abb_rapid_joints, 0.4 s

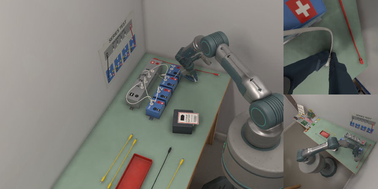R joints 29 74 67 150 -47 33, 552 -398 11, -24 -28 -93, -60 -71 37, 7. Torso joints 312. Camera -12 893 1447, 41 -52 -75, -83 -56 -7
MoveAbsJ [29.5,74.2,67.1,150.1,-47.0,33.3], vmax, fine, tool0;
g_MoveTo 7.1;
Set_torso [312.1];

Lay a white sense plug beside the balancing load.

MoveAbsJ [29.9,65.3,78.3,147.4,-37.0,32.7], vmax, fine, tool0;
g_MoveTo 5.2;
